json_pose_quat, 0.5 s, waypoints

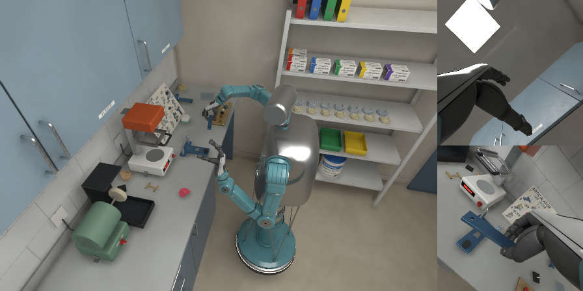R 489 -254 1161, 0 0 -100, 99 10 0, 18, tips 13 31 124, 23 64 125, 7 65 125. L 383 217 1346, 85 -6 53, 53 9 -84, 96, tips 15 12 123, 21 -106 124, 4 -106 125. Base. Camera 108 1048 2183, 18 -71 -68, -97 -24 -1
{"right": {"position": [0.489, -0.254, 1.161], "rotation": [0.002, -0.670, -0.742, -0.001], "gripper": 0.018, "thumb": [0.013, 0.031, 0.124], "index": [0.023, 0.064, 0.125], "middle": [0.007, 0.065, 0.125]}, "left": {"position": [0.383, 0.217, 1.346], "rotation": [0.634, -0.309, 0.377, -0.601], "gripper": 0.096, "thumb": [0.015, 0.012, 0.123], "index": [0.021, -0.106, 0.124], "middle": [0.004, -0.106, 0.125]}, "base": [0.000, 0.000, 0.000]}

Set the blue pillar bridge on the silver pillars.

{"right": {"position": [0.591, -0.238, 1.107], "rotation": [-0.001, -0.691, -0.723, 0.001], "gripper": 0.003, "thumb": [0.017, 0.057, 0.114], "index": [0.021, 0.051, 0.120], "middle": [0.005, 0.051, 0.119]}, "left": {"position": [0.384, 0.217, 1.345], "rotation": [0.633, -0.309, 0.377, -0.601]}}
